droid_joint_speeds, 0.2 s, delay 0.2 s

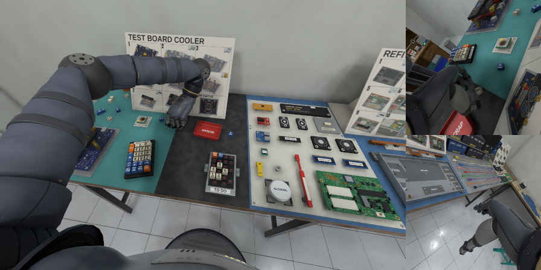R joints 89 146 -77 110 -99 67 -156, 109 -700 1007, 0 0 -100, 53 -85 0, 96, tips 15 -12 123, 21 106 124, 4 106 125, -13 107 122, -28 104 102. L joints 94 18 -110 69 109 -110 -166, 526 170 873, 0 0 -100, 82 -57 0, 11, tips 17 -28 107, 18 -66 108, 6 -43 74, -10 -40 66, -21 -39 59. Torso joints 631. Base. Camera 124 12 1336, 61 10 -78, 16 -99 0

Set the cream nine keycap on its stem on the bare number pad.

[0.00, 0.00, 0.00, 0.01, 0.00, 0.00, 0.01, 0.00, 0.000, 0.000, 0.000, 0.000, 0.000, 0.000, 0.000, 0.000, 0.000, 0.000, 0.000, 0.000, 0.000, 0.000, 0.000, -0.05, -0.01, -0.01, -0.03, -0.04, 0.03, -0.04, 0.96, 0.000, 0.000, 0.000, 0.003, 0.011, 0.001, 0.000, 0.000, 0.000, 0.000, 0.000, 0.000, 0.000, 0.000, 0.000, 0.000, 0.000, 0.000, 0.00]
